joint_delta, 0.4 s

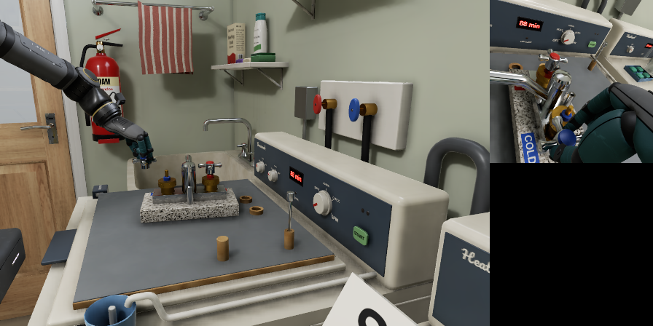R joints -51 8 -7 110 -47 57 128, 441 215 140, 27 21 -94, 61 -79 0, 7, tips 13 26 104, 13 53 105, 6 37 53. Torso joints 579. Base. Camera 414 -615 335, 31 92 -25, 95 -32 0

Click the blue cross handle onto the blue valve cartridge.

R560502463474516456409493t505533483i507467481m500500500
